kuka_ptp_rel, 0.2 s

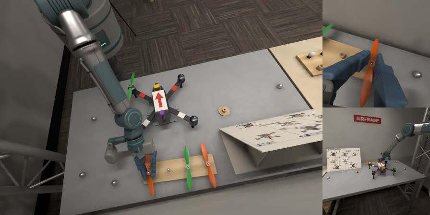R joints -1 82 59 59 -13 134, 881 -37 43, 70 -19 -69, -28 -96 -2, 17. Torso joints 339. Base. Camera 968 73 684, -45 10 -89, 45 89 -12

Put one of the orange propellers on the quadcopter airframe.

PTP_REL {A1 0.03, A2 -0.81, A3 0.86, A4 -0.34, A5 -0.02, A6 0.32}
GRIP(0.0)
